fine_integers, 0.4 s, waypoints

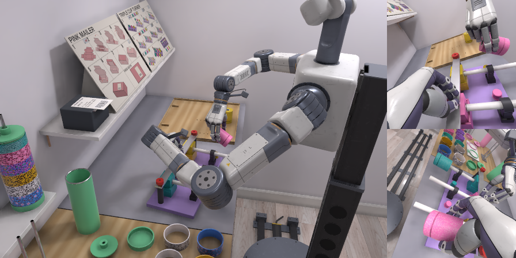R 406 -26 146, -9 -11 -99, 5 99 -11, 51, tips 16 12 125, 24 78 125, 6 78 125, -10 43 56, -22 42 51. L 513 152 124, -23 -30 -93, -42 89 -18, 3, tips 16 -38 124, 24 -56 126, 7 -56 125, -10 -41 66, -21 -39 59. Base. Camera 4 1099 861, 37 -78 -50, -90 -43 1
40601,-2605,14573,-844,-30533,1697,5095,1571,1187,12454,2382,7802,12539,628,7762,12516,-1049,4324,5571,-2192,4179,5076,51335,15247,12389,5741,-27681,3585,305,1592,-3801,12401,2374,-5589,12573,667,-5624,12525,-989,-4058,6583,-2123,-3924,5928,0,0,0

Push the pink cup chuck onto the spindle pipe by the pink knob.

31600,6238,17290,538,-27939,888,3596,1794,4211,11847,2274,6284,12329,629,6252,12101,-1072,4358,5549,-2148,4175,5072,51138,15425,10653,5725,-27570,3430,1871,812,-2398,12607,2371,-5583,12573,685,-5921,12729,-1005,-4065,6621,-2066,-3933,5920,-2,4,2
